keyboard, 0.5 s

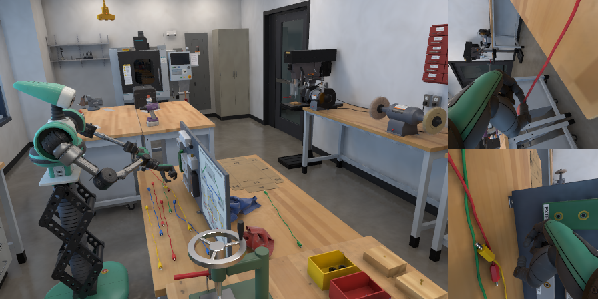R -351 802 1860, 50 77 -40, 68 -6 73, 9, tips 17 30 106, 18 64 108, 6 43 74, -10 40 66, -22 39 60. L -631 796 2266, -25 73 63, -92 1 -38, 0, tips 18 -36 106, 20 -51 107, 6 -44 66, -10 -42 58, -22 -41 53. Base. Camera 854, -1 31 95, 100 4 0

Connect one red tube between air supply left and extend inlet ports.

R> a18 f8 w2 i3 j5 z6 thumb 0 -4 1 index -1 4 0
